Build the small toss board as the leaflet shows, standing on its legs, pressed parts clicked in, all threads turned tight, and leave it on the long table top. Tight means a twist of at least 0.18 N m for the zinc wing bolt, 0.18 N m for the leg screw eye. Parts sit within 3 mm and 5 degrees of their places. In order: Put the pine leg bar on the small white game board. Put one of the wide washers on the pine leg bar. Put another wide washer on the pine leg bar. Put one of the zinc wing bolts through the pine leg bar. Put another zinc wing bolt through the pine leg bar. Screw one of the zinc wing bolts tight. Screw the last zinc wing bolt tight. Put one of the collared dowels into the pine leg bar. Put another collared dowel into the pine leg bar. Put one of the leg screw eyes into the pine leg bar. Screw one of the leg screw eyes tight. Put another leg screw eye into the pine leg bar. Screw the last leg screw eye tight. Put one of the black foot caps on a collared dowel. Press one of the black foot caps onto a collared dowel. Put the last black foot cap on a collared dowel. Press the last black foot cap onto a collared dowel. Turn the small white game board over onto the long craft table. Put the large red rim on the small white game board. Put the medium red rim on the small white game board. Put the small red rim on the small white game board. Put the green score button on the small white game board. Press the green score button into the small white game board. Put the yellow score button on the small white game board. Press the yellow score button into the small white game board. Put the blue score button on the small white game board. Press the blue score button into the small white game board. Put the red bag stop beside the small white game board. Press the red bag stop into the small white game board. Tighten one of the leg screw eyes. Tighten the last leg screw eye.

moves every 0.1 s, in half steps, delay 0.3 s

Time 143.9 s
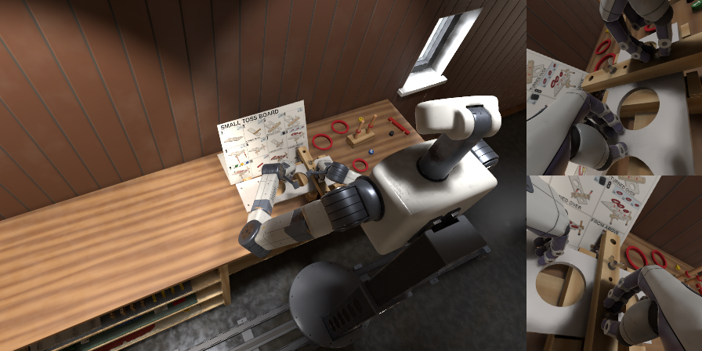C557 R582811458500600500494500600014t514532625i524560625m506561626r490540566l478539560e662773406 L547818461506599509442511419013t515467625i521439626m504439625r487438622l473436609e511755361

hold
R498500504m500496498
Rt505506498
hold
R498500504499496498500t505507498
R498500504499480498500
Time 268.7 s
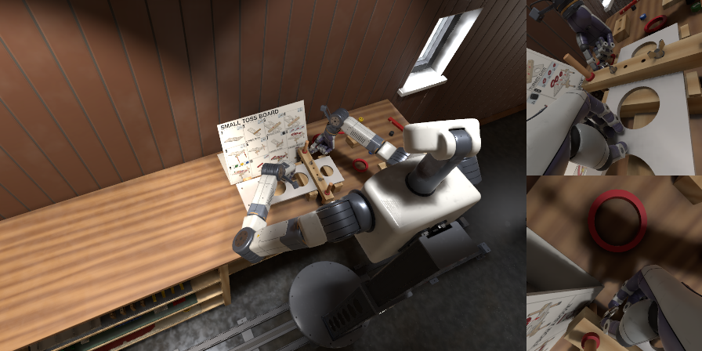C557 R579817501432564464559577525005t515532624i515561625m507544574r490540566l479539559e658770457 L547818461507599509442511420013t516467624i521439626m504439625r487438622l473436609e506769360

hold
R498502504500498500500t500502500
R499504506519480511500
R502504506545456525500
R511502509557446532500
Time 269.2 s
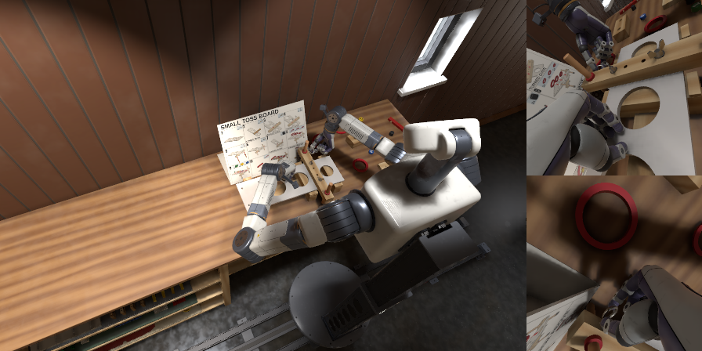C557 R579817501433565464564575517004t516533624i515561625m507544574r490540566l479539559e656768459 L547818461507599509442511420013t516467624i521439626m504439625r487438622l473436609e506769360

R520498516553450530500i500501500 Lt496515502
R526496521542460523500t500499500
R529496522533468517500
R520498516519480511500
hold
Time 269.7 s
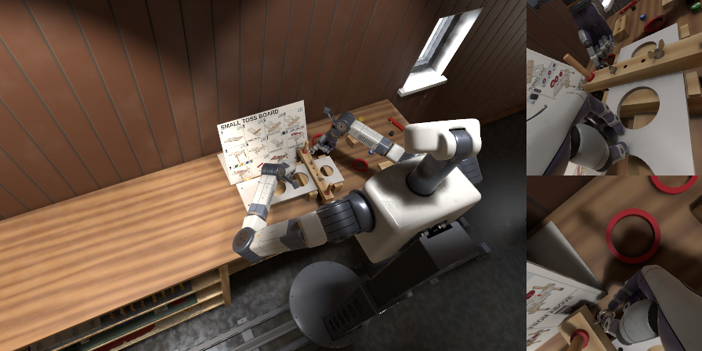C557 R581817503433565464537572559002t516534624i516560625m507544574r490540566l479539559e670772455 L547818461507599509442511420013t515467624i521439626m504439625r487438622l473436609e506769360

R499504506 Lt497514502
Lt497514503
R496504505500500500500
Lt497514503
hold
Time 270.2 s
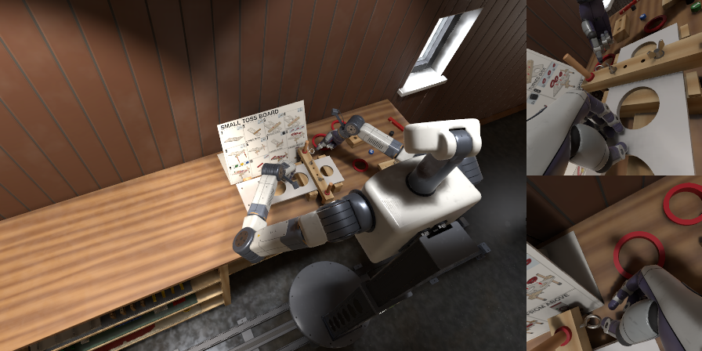C557 R586816505433565464520563575003t515533625i516560625m507544574r490540566l479539559e679772453 L547818461507599509442511420013t515467624i521439626m504439625r487438622l473436609e506769360

R494506502496502498500
R481508496489508495500
R469510489486514493500
R462510487483516489500
R468508488477522487500
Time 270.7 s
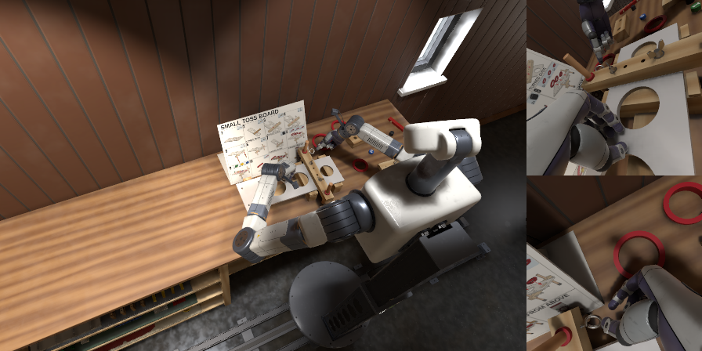C557 R586816505433564464522564574003t515533625i516560625m507544574r490540566l479539559e679772453 L547818461507599509442511420013t515467624i521439626m504439625r487438622l473436609e506769360

R481506496458540477500e439488521
R492506503440556468500e423476529
R495504503431564461500e414462537
R494504502430566460500e425444550
R495502503430566460500e431430555
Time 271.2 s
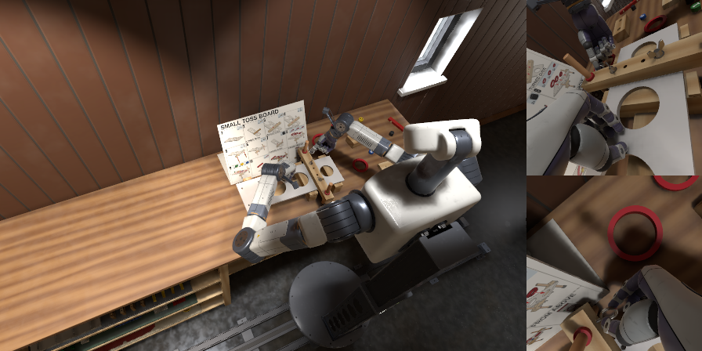C557 R579817502432564464546575547003t515533625i516560625m507544574r490540566l479539559e668772455 L547818461507599509442511420013t515467624i521439626m504439625r487438622l473436609e506769360

R499502506435560464500
R499502506451546473500t501500500e437448525
R497502502466530482500 Lt497513502
R498502504474524486500i500498500
R496502505474522486500t502501499
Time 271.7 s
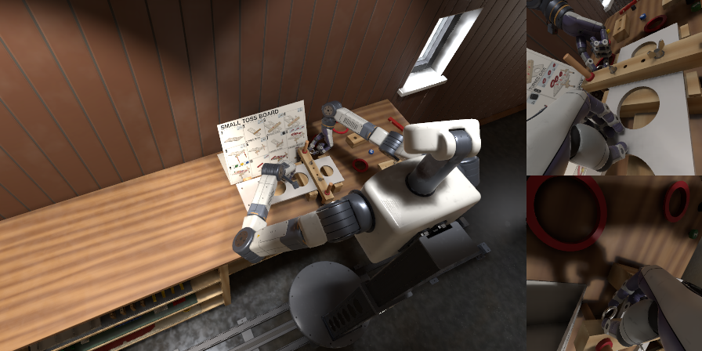C557 R579817501432564464574560469005t514532625i516562625m507544574r490540566l479539559e648759466 L547818461507599509442511420013t516467624i521439626m504439625r487438622l473436609e506769360

R496504505476522485500
R496502505482518488500
Ri500496499 Lt497513503
R498504504t502502500
hold
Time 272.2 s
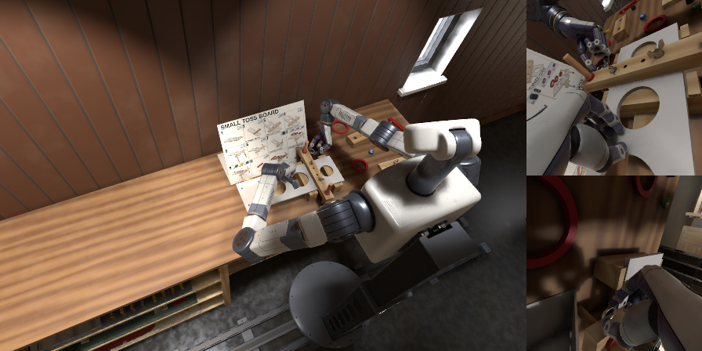C557 R579817501433564463570541441006t514532624i515563626m507544574r490540566l479539559e635748469 L547818461507599509442511420013t516467624i521439626m504439625r487438622l473436609e506769360

Ri500495499
Rt501502500
hold
Lt497514502
R497504507504496502500
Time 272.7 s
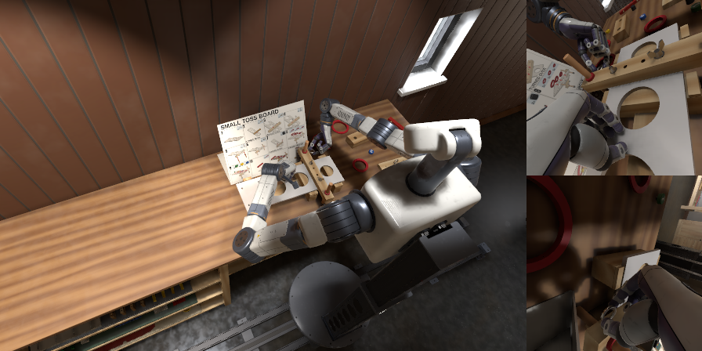C557 R579817501433565464569539439005t515532624i515562626m507544574r490540566l479539559e631744469 L547818461507599509442511420013t515467624i521439626m504439625r487438622l473436609e506769360

R500504507513486508500i500495498
R503502508520478513500e567546499
R506502508523476513500
R506500508523476513500
R504500509523476513500t499499500
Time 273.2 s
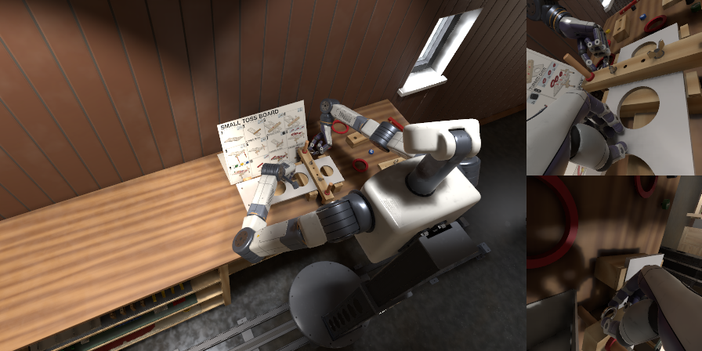C557 R579817502433564464572545446004t515533624i515561626m507544574r490540566l479539559e636748469 L547818461507599509442511420013t516467624i521439626m504439625r487438622l473436609e506769360

R507500510531472518500
R514502514549454527500i500498499
R521500517565438536500i500499500
R516500513573428541500i500502501
R507502507576424543500i499503501e613522478
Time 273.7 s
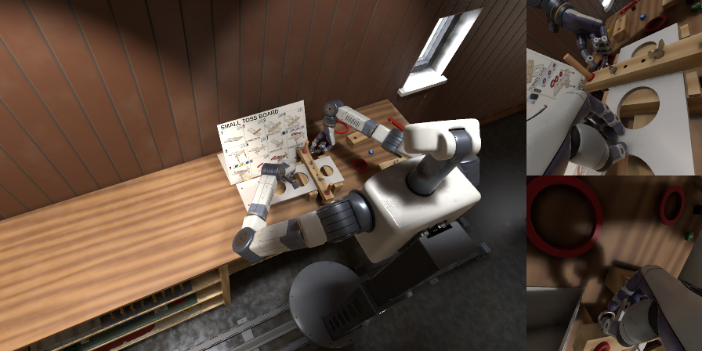C557 R582817503432564464573565479003t515533624i516558624m507544574r490540566l479539559e650757468 L547818461507599509442511420013t516467624i521439626m504439625r487438622l473436609e506769360

R501502504578424542500e605514474
R498504504579426544500
R495504503578426545500
R496504505575428544500i500501500
R497502507562442536500
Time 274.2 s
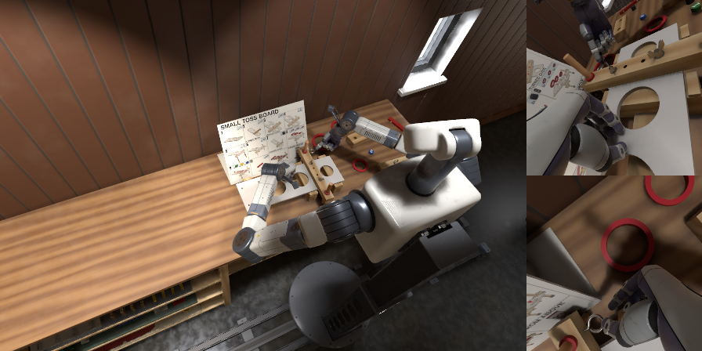C557 R585816505433565463531569565004t515533624i516560625m507544574r490540566l479539559e678763463 L547818461507599509442511420013t516467624i521439626m504439625r487438622l473436609e506769360

R497504507547456527500e533488500
R496506505539462522500
R497504507536464522500
R497506507535468520500
R498504508531472518500
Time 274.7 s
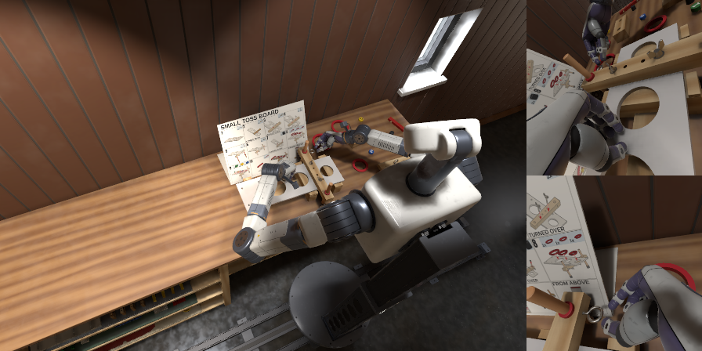C557 R585816504433565463471523593004t515533624i516561625m507544574r490540566l479539559e693764458 L547818461507599509442511420013t515467624i521439626m504439625r487438622l473436609e506769360

R496504505529472515500e483542463
R496502505530472516500
R497504502530472516500e461556449
R496504505535466520500e442556452
R495506503545454525500e417550461
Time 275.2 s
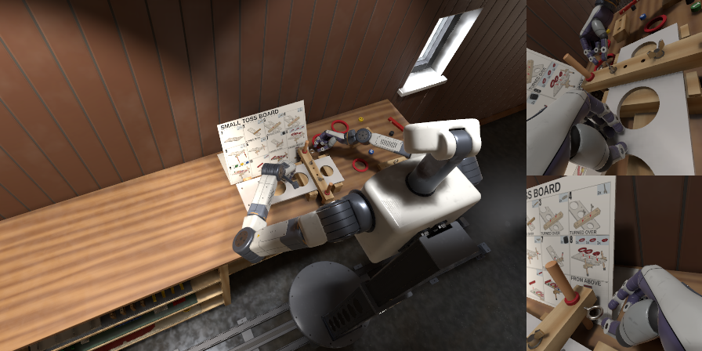C557 R585816505433565463445491583004t515533624i516561625m507544574r490540566l479539559e693765456 L547818461507599509442511420013t516467624i521439626m504439625r487438622l473436609e506769360

R494506502553448530500e402532483
R490506499557444532500 Lt498514503
R484506498560442532500
R482504498555448528500
R473506492533470517500
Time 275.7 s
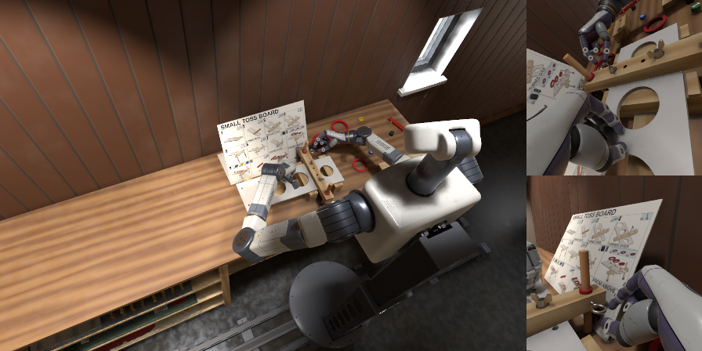C557 R585816505432564464427450548004t515533624i516561625m507544574r490540566l479539559e677778446 L547818461507599509442511420013t515467624i521439626m504439625r487438622l473436609e506769360

R469508489504494499500
R478510493473524482500
R490506499451546473500
R498504504443556468500
R499502506443556468500 Lt497515502
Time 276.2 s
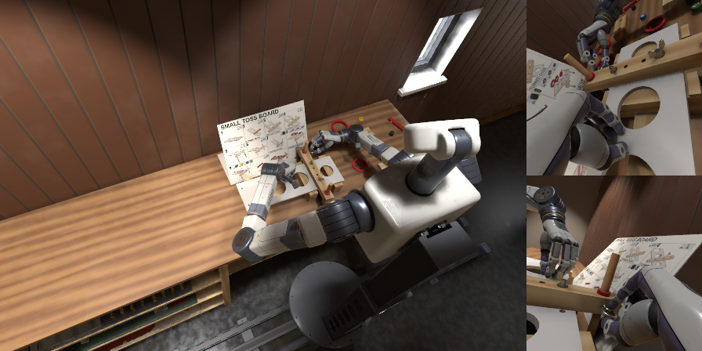C557 R579817502433565463428432513005t515532624i516561625m507544574r490540566l479539559e661772454 L547818461507599509442511420013t516467625i521439626m504439625r487438622l473436609e506769360

R497502507447552470500 Lt497515502
R496502505466536482500t501502500
R496502505486516493500
hold
Rt502504499
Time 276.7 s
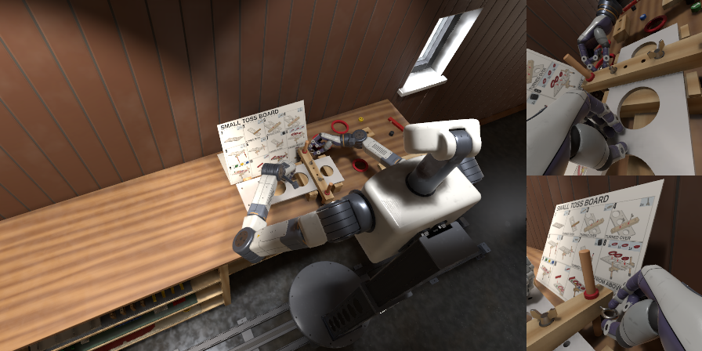C557 R579817502433565463434471569006t514531625i516561625m507544574r490540566l479539559e676780442 L547818461507599509442511420013t516467624i521439626m504439625r487438622l473436609e506769360

Ri500499500
R496504505492506496500
R496504505476522485500t502504499i499499500
R495504503465534480500t502505499e521496498
R496502505474526486500
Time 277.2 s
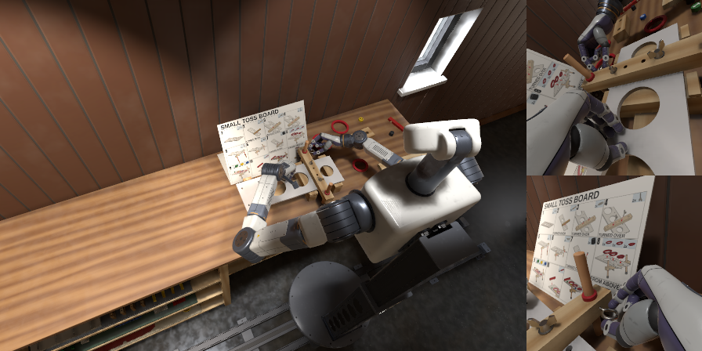C557 R579817502433564464436474573006t514531625i516561625m507544574r490540566l479539559e679780442 L547818461507599509442511420013t516467624i521439626m504439625r487438622l473436609e506769360

hold
hold
Rt502504499
hold
R495504503488510493500e491508489 Lt497515501
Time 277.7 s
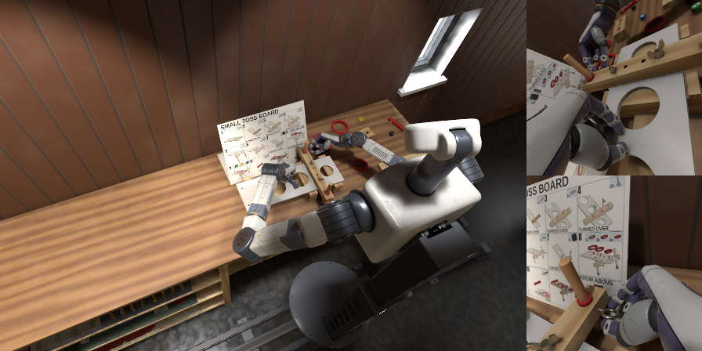C557 R579817501433564464448494585005t515532624i515561626m507544574r490540566l479539559e682779442 L547818461507599509442511420013t516467624i521439626m504439625r487438622l473436609e506769360

R495504503470528484500i500499500e474520472
R495504503457540475500t502505499e465522468
R495504503447550470500
R498504504439560466500 Lt497514503
R498504504434564462500
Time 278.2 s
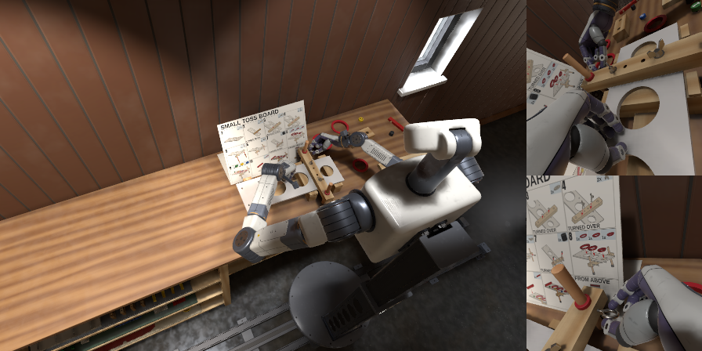C557 R579817501433564463459509591004t515533624i515561626m507544574r490540566l479539559e680781439 L547818461507599509442511420014t515468623i521439626m504439625r487438622l473436609e506769360

R496504505434564462500t502503500e447486535
R496504505433562460500t502502500e452470558 Lt497513503
R498504504434562462500e459458573 Lt497514504
R498504504437558463500i500500499e458452571 Lt497513504
R498506504442552467500t502502499e459452565
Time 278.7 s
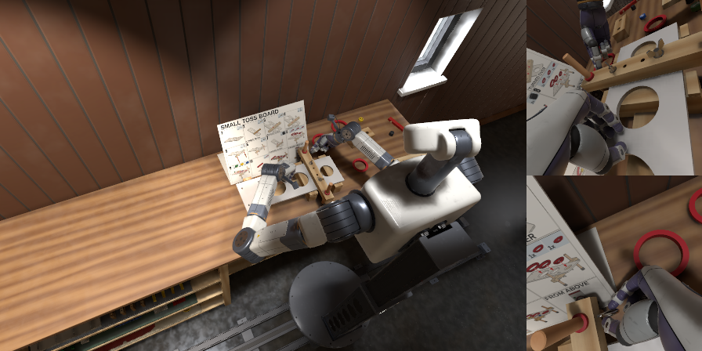C557 R579817501432564464516561578003t515534624i515561626m507544574r490540566l479539559e667782439 L547818460507599509442511420013t515467623i521439626m504439625r487438622l473436609e506769360

R499506503452542472500t502502499e466456554
R499506503464532478500e478464539
R501504502480518487500t504502500
R500504500491508494500t506503500i499498500
R500504500
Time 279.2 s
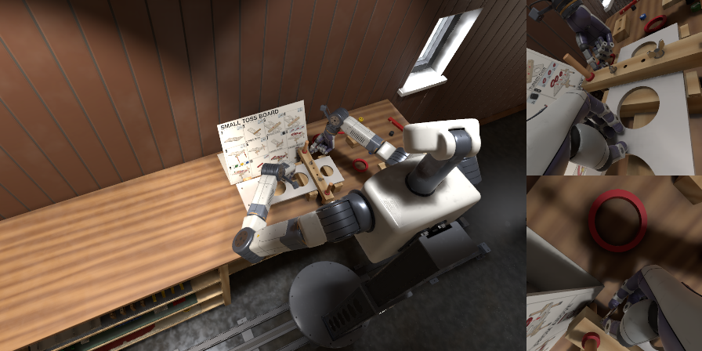C557 R578817502432564464559577525005t513533624i516562625m507544574r490540566l479539559e658771455 L547818461507599509442511420012t516467624i521439626m504439625r487438622l473436609e506769360

Rt507504500 Lt497514502
Rt507504499
R500506500508488504500t507504499i498496499
R501504502534464518500t507505499
R508504504553448530500t507505499
